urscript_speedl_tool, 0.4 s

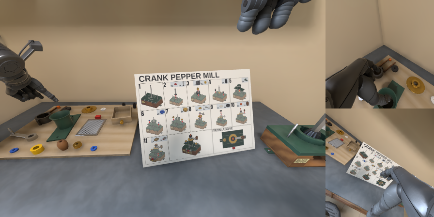R 89 -18 89, 0 100 -3, 0 3 100, 96, tips 15 -12 123, 21 106 124, 4 106 125, -13 107 122, -28 104 102. L -473 214 439, 15 90 41, 95 -1 -32, 47, tips 15 -4 124, 15 -89 125, 7 -43 74, -10 -40 66, -21 -39 60. Base. Head 0 17. Camera 367, 0 52 86, 100 0 0

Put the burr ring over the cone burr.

speedl(in_tool([0.000, 0.000, 0.000, 0.00, 0.00, 0.00]), a=5) # right
rq_move(0) # right
set_thumb([0.000, 0.000, 0.000]) # right
set_index([0.000, 0.000, 0.000]) # right
set_middle([0.000, 0.000, 0.000]) # right
set_ring([0.000, 0.000, 0.000]) # right
set_little([0.000, 0.000, 0.000]) # right
speedl(in_tool([-0.045, -0.157, 0.113, 0.32, -0.05, -0.65]), a=5) # left
rq_move(132) # left
set_thumb([0.000, 0.000, 0.000]) # left
set_index([0.000, 0.000, 0.000]) # left
set_middle([0.000, 0.000, 0.000]) # left
set_ring([0.000, 0.000, 0.000]) # left
set_little([0.000, 0.000, 0.000]) # left
set_base([0.000, 0.000, 0.000])
set_head([0.00, 0.00])
